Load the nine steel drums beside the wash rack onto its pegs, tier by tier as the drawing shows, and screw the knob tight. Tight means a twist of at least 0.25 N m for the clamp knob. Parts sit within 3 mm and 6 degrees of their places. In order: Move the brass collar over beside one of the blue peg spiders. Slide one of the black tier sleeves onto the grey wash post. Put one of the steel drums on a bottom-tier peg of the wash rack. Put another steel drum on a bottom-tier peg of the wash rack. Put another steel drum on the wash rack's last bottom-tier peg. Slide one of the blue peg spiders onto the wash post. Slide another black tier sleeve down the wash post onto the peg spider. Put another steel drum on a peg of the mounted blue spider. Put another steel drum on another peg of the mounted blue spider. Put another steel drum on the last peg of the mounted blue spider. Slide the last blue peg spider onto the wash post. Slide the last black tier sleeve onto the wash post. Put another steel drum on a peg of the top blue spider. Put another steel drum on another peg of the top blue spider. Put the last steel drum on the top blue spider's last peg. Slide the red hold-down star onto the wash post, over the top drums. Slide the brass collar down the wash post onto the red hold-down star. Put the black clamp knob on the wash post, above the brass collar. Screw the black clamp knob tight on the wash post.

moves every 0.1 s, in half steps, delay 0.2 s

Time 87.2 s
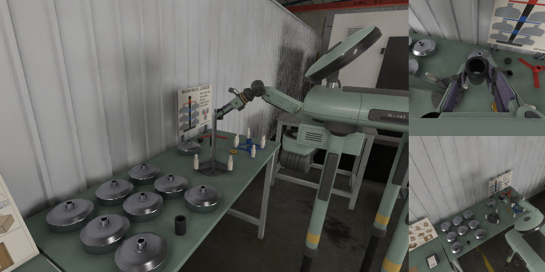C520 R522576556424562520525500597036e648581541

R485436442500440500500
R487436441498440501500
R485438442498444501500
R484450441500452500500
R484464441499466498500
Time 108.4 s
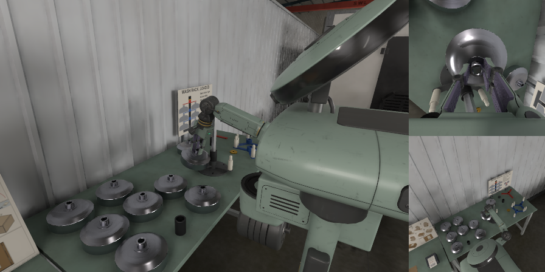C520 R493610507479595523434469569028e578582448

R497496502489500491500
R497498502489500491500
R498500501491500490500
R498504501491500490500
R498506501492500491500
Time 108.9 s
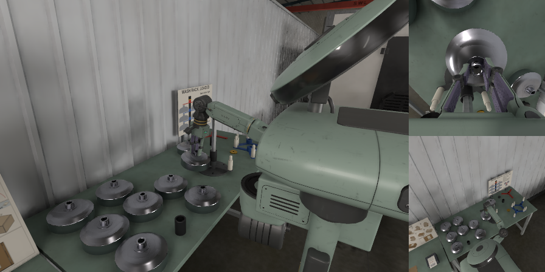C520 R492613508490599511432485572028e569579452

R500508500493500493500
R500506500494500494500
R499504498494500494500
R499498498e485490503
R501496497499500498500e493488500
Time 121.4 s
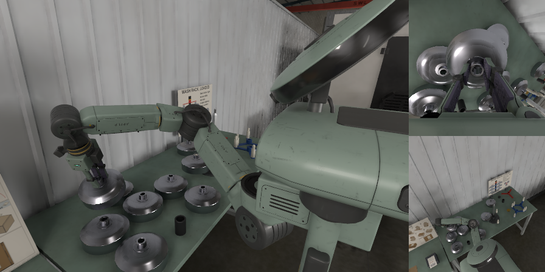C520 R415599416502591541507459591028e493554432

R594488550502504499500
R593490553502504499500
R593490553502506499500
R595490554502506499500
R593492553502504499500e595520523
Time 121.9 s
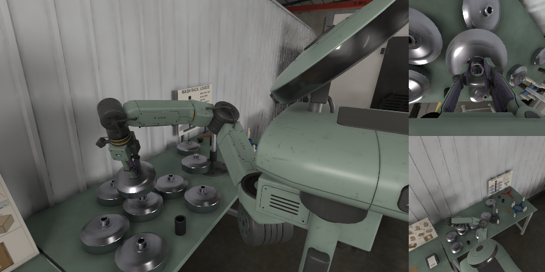C520 R440597429504591540511459591028e518554443

R593492555502504499500e599518515
R591492557502506499500e602506501
R590490555502506499500e600504495
R592490558502506499500e599516493
R589490561502506499500e591522492
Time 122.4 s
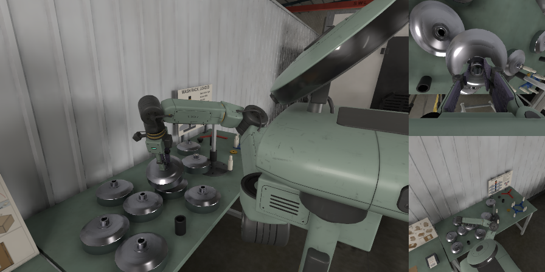C520 R464597444506591540515459590028e545557448

R585492561e586526488
R584490559502504499500e583518480
R587490564502506499500e586512471
R586490567503506501500e581500460
R581492566503506501500e572502461
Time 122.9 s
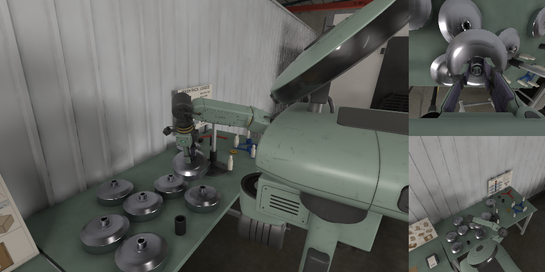C520 R487597460507592540518460590028e570564446

R581490566e561512469
R582490568503504498500e553520474
R581490566502506499500e546520476
R579490567503506501500e539516476
R580490569503506501500e538512474
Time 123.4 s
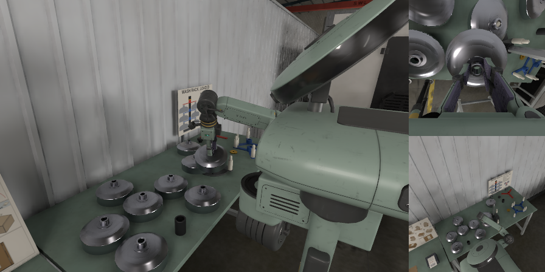C520 R508597477508592539521460589028e589568437

R572498560e531504474
R563504554504504499500e524502479
R545518542e518512488
R530528530e512520497
R514526517e507516500
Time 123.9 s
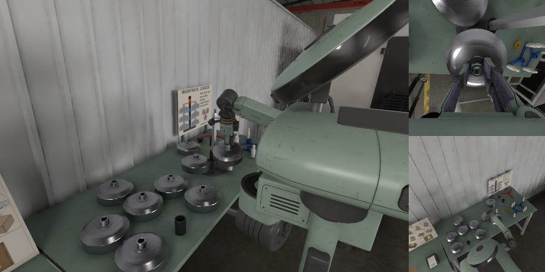C520 R530599497510591539525460588028e598573431

R507516507e504508499
R500502500
hold
R498490497502500499500
hold
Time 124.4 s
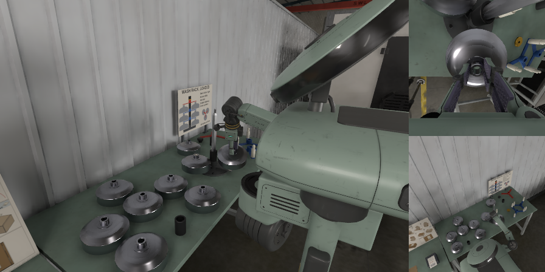C520 R535607502511591539526459588028e601577431

hold
hold
hold
R498488497
hold
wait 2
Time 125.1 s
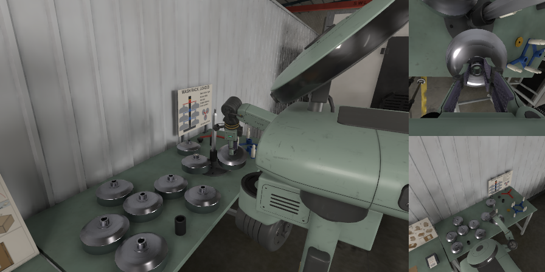C520 R534607502511591539526459588028e601577431

R502494499500500500500
R501496502498500501500
R499502506496500501500
R500506510494500502500
R500506510489500502500
R500504510488500503500
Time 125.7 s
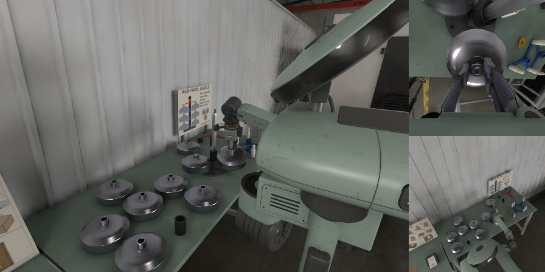C520 R534609503510593535526463589028e600578432

R498502508486500505500e486498512
R499502506486500505500e487488506
R501498504486500505500e488482503
R502498503486500505500e487486506
R502498503488502503500
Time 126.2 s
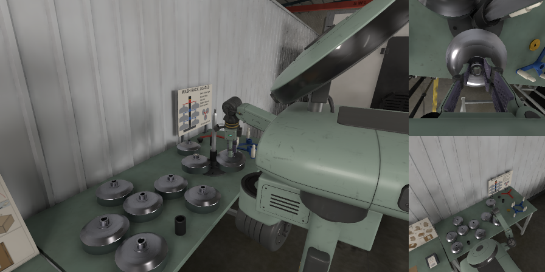C520 R534612506507597523527476593028e596578435

R501500502488502503500e486500512
R501504502488500503500e488498508
R501506502488500503500e489492505
R501508502491500504500e491488504
R503506501491500504500e492490503
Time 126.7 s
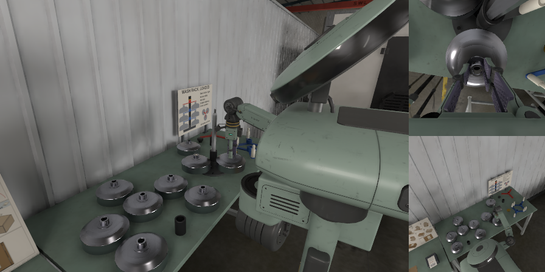C520 R534615507503600509528490595028e593578438

R503504501492500503500
R502498499496500501500
hold
hold
R500490500502500499500
hold
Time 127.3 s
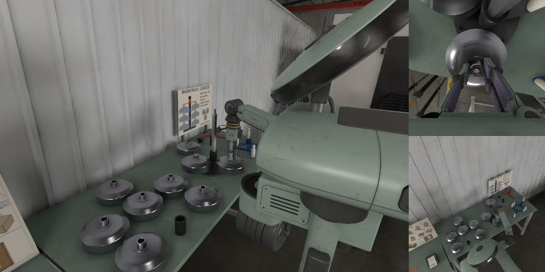C520 R534618507500600501528499596028e591577439

hold
hold
R502490499502500499500
hold
hold
hold
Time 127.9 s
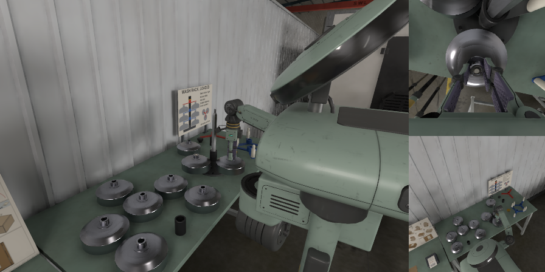C520 R534618507501600502528498596028e591577439

R500498500500500500520
hold
hold
hold
hold
hold
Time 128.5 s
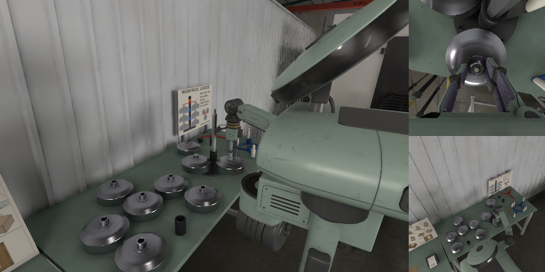C520 R535617507501600502528497596042e591577439

R502500499498500501500
R502490499497500502500
R499476498497500502500
R488460493498496501500
R474454484499488498500
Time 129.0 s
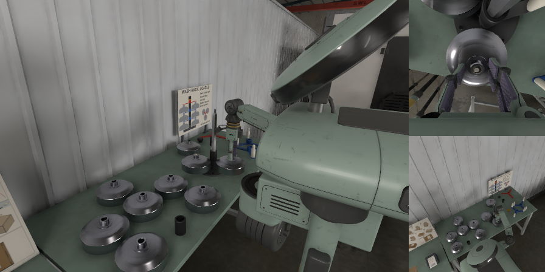C520 R535617507500600501528499596048e591577439

R447470468499478498500
R422490452500468500500
R399500440500458500500
R393500435500454500500
R390500434498454501500
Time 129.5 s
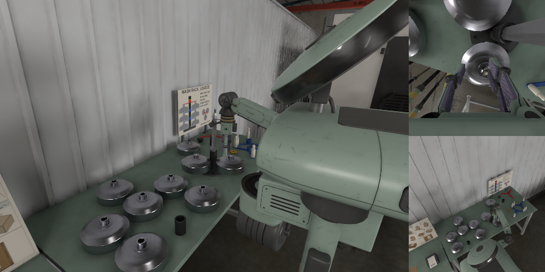C520 R524609501500600500513500599048e587573440

R389502432498452501500
R386502432498452501500
R390502434500454500500
R390502434500454500500
R389502432498454501500
